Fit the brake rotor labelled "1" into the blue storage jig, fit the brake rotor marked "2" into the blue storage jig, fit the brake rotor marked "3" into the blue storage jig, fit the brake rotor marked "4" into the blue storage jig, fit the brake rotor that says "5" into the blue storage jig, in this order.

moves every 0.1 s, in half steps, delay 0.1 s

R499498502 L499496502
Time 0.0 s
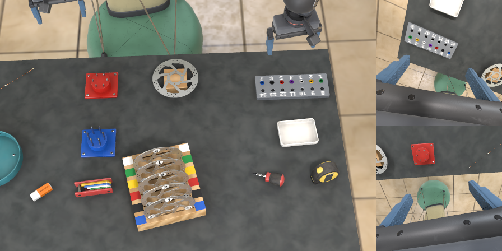C561 R395824518500600500402500481110e274785550 L551836498500600500402500481110e607796611

L498496500
L495496495498500499500
L490496484493498498500
L483496473487498499500
L477494460483498498500e484496469
L471492450479498497500e480496462
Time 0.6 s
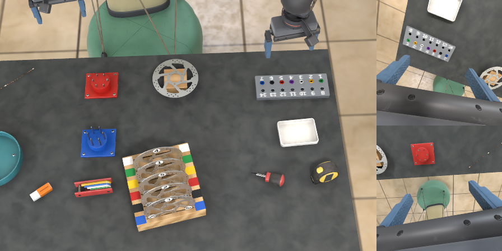C561 R395824518500600500402500481110e274785550 L550835495501600496402500480110e606796610

L461488438475496498500e476496456
L455484429471496499500e474494453
L446478419467498498500e471494450
L438472411460500498500e468492448
L426466405457502501500e462494441
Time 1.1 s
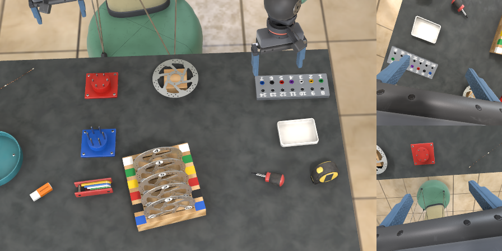C561 R395824518500600500402500481110e274785550 L540833477503596473403497478110e601793601

L417458400453504502500e460490442
L412450399452506504500e458492441
L406442400450508505500e456492441
L407440404448510505500e454492442
L408436408446514506500e456486447
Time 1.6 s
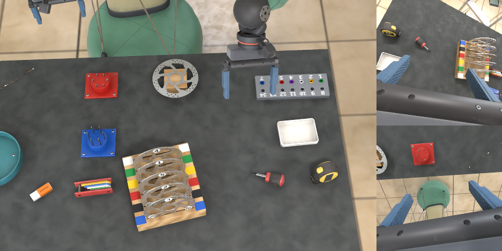C561 R394824518500600500402500481110e274785550 L518822452499578438402487484110e592790589

L415436417448518507500e457486451
L417436424450520507500e461486458
L423438433450524505500e458484457
L428442444453528502500e461484462
L429452456457532501500e462484464
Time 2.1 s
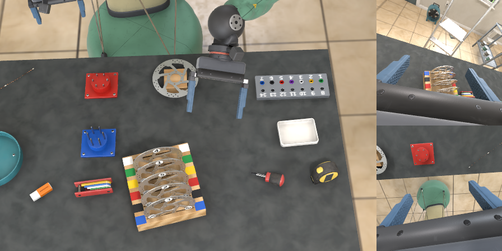C561 R394824518500600500402500481110e274785550 L496807430484544412402480507110e583784579

L429460466462536497500e463482468
L429472481467540494500e463482468
L434484492473544490500e466482473
L437498504479546489500e467480475
L444514514486546485500
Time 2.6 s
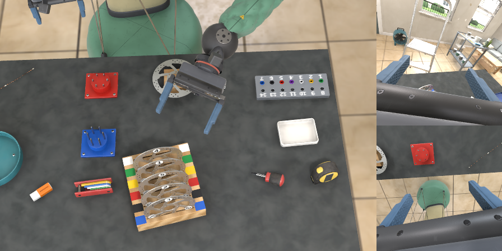C561 R394824518500600500402500481110e274785550 L478799421456518412410490543110e576777573

L452528523493546481500
L466540527498544478500e464482474
L479548530504542474500e467486477
L488560534509540471500e468486479
L503562536511536470500e468484479
